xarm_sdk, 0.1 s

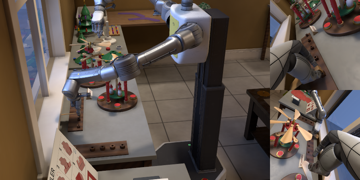R 545 -259 371, 0 0 -100, 35 94 0, 10, tips 16 32 134, 17 69 136, 7 47 80, -11 44 71. L 695 168 64, 0 0 -100, -1 100 0, 2, tips 16 -38 134, 18 -63 135, 7 -49 68, -11 -46 61. Base. Camera 543 1747 1015, -9 -88 -47, -99 12 -2
right.set_servo_cartesian([544.5, -259.4, 370.9, 180.0, -0.2, 159.8])
right.set_gripper_position(80)
right.move_thumb(15.5, 32.0, 134.0)
right.move_index(16.7, 69.1, 135.7)
right.move_middle(7.2, 46.8, 80.0)
right.move_ring(-10.9, 43.6, 71.2)
left.set_servo_cartesian([695.0, 167.9, 63.6, 180.0, 0.0, -179.3])
left.set_gripper_position(16)
left.move_thumb(16.4, -37.7, 134.3)
left.move_index(17.8, -62.9, 135.3)
left.move_middle(6.9, -48.9, 68.1)
left.move_ring(-10.7, -45.7, 60.6)
base.move(0.0, 0.0, 0.0)

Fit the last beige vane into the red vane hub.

right.set_servo_cartesian([544.1, -259.0, 371.3, 180.0, -0.2, 159.8])
right.set_gripper_position(79)
right.move_thumb(15.6, 31.8, 134.1)
right.move_index(16.8, 68.7, 135.7)
right.move_middle(7.1, 46.8, 80.2)
right.move_ring(-10.9, 43.6, 71.3)
left.set_servo_cartesian([661.5, 169.2, 80.7, 180.3, 0.2, -179.1])
left.set_gripper_position(0)
left.move_thumb(17.6, -49.2, 130.8)
left.move_index(18.9, -52.7, 132.0)
left.move_middle(6.9, -48.4, 68.1)
left.move_ring(-10.6, -44.9, 60.9)
base.move(0.0, -0.1, 0.0)
